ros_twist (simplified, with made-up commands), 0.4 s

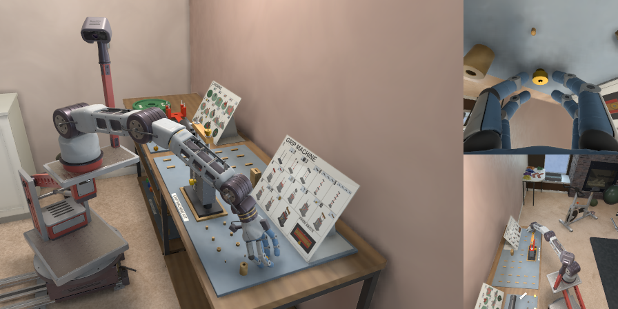R 1158 192 39, 47 15 -87, -30 95 1, 37, tips 18 -26 147, 18 26 147, -18 26 147, -18 -26 147. Base. Camera 1613 -484 798, -61 65 -44, 72 70 4

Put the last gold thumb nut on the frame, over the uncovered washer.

twist: {linear: {x: 0.000, y: 0.000, z: 0.000}, angular: {x: 0.00, y: 0.00, z: 0.00}}
gripper: {position: 0.025}
thumb: {thumb_x: 0.000, thumb_y: 0.015, thumb_z: 0.000}
index: {index_x: 0.000, index_y: -0.015, index_z: 0.000}
middle: {middle_x: 0.000, middle_y: -0.013, middle_z: 0.000}
ring: {ring_x: 0.000, ring_y: 0.013, ring_z: 0.000}
cmd_vel: {linear: {x: 0.000, y: 0.000}, angular: {z: 0.000}}
